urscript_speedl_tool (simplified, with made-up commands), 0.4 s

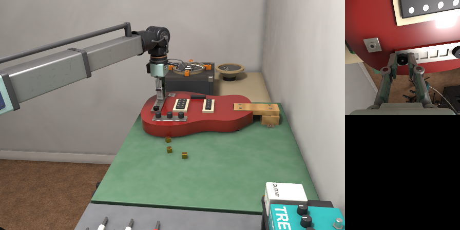R -67 450 1114, 0 100 0, -26 0 -96, 20. Base. Camera 526, -2 44 90, 100 5 0

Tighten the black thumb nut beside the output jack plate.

speedl(in_tool([0.000, 0.000, 0.000, 0.00, 0.00, 0.02]), a=5)
rq_move(255)
set_base([0.000, 0.000, 0.000])
